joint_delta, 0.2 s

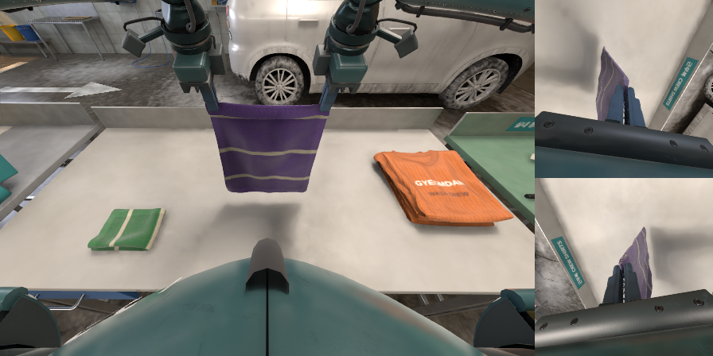R joints 119 34 -99 98 -81 86 -27, 500 -126 1200, 30 0 -95, -95 -1 -30, 4. L joints 123 32 -104 97 -77 83 -27, 500 119 1201, 29 0 -96, 96 1 29, 4. Torso joints 466. Base. Head 0 48. Camera 108 0 1392, 67 0 -74, 0 -100 0

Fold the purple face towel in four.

R500500500500500500501496 L500501500500499500499496 B500500500 E499500
